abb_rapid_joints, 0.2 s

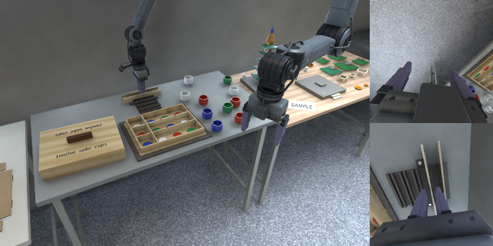R joints -2 54 -44 62 -35 -14 -86, 222 -526 63, 0 0 -100, -42 -91 0, 22. L joints -3 1 -8 101 7 -98 2, 415 207 268, 0 0 -100, 0 -100 0, 94. Torso joints 753. Base. Camera 1028 411 770, -62 -50 -61, -62 78 0
T_ROB_R: MoveAbsJ [-2.2,54.1,-43.6,61.9,-35.2,-14.0,-86.4], vmax, fine, tool0;
T_ROB_R: g_MoveTo 22.2;
T_ROB_L: MoveAbsJ [-2.6,1.4,-8.2,100.9,6.8,-98.2,1.5], vmax, fine, tool0;
T_ROB_L: g_MoveTo 94.0;
Set_torso [753.2];
Set_base [0.0,0.0,0.0];

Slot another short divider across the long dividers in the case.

T_ROB_R: MoveAbsJ [-0.5,51.7,-44.6,57.6,-34.5,-13.0,-88.4], vmax, fine, tool0;
Set_base [0.0,-0.1,0.0];
